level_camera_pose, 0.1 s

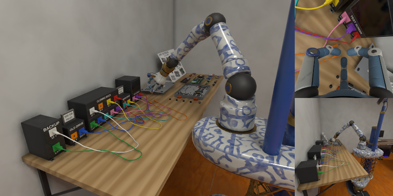R 13 396 1250, -51 79 33, 18 -28 94, 18, tips 0 -17 133, 14 9 133, -15 9 133. Base. Camera 494, -1 34 94, 100 4 0
R503599562449579533518472594018t500500500i500500500m500500500 B500500500

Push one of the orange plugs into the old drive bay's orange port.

R510600562459585534528477593018m501500499
